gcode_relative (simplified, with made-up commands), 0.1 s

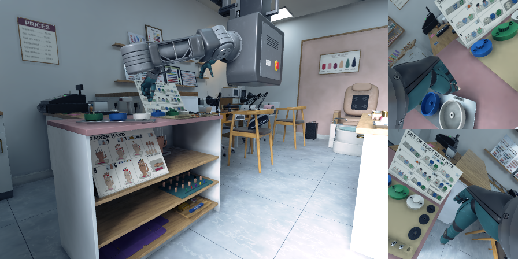R 542 -333 1101, 0 0 -100, 100 0 0, 96, tips 15 -12 123, 21 106 124, 4 106 125, -13 107 122. L 520 232 919, 0 1 -100, -100 9 1, 0, tips 15 -39 125, 16 -55 126, 7 -44 69, -10 -41 61. Base. Camera -437 950 916, 65 -75 -15, -76 -65 0

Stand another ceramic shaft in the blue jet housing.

T2 G91 G1 X7.7 Y22.7 Z0.9
